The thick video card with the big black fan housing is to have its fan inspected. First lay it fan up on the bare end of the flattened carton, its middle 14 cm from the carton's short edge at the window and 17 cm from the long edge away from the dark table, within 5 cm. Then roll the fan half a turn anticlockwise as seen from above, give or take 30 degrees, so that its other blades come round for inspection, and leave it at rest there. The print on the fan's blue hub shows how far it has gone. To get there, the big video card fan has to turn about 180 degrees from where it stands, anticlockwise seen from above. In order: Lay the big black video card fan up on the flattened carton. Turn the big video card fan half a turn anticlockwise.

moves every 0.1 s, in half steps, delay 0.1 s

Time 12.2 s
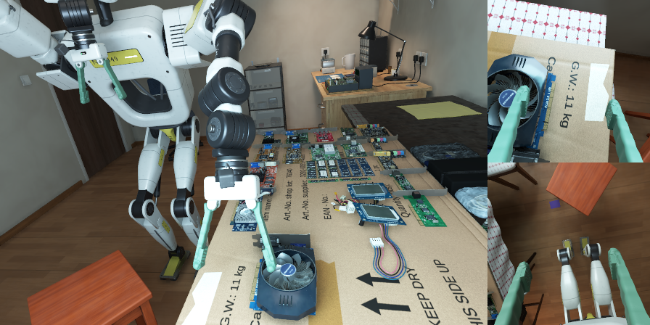C523 R381529488500600500401500515124e309436486 L485594353492588452402501518123e494485455

L502506496
hold
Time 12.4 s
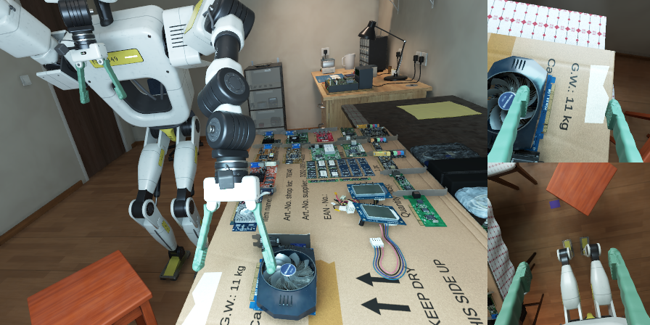C523 R381529488500600500401500515124e309436486 L485594352492588452402501518123e493486455

hold
hold
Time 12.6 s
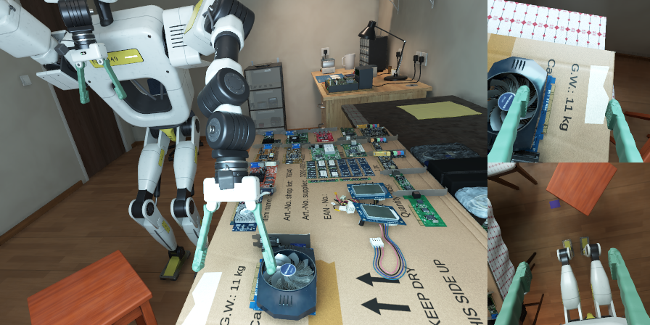C523 R381529488500600500401500515124e309436486 L485594352492588452402501518124e493486455

L502500501
L502494501
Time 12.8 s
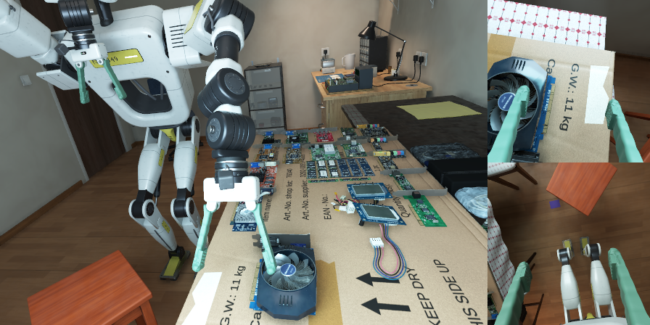C523 R381529488500600500401500515124e309436486 L485594352492588453402501518123e494486455

L501482498
L501470498
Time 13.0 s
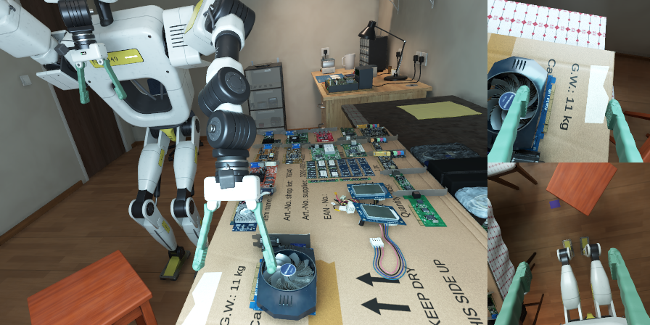C523 R381529488500600500401500515124e309436486 L485592352491588453402500518123e494485455

L501460503
L502456508
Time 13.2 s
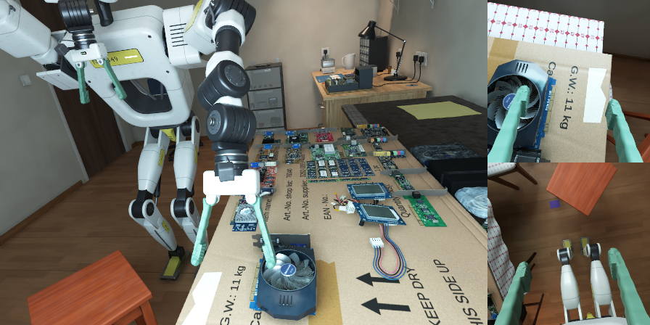C523 R381529488500600500401500515124e309436486 L485588352491588452402500518123e495481456

L504448518
L505440528e538452530
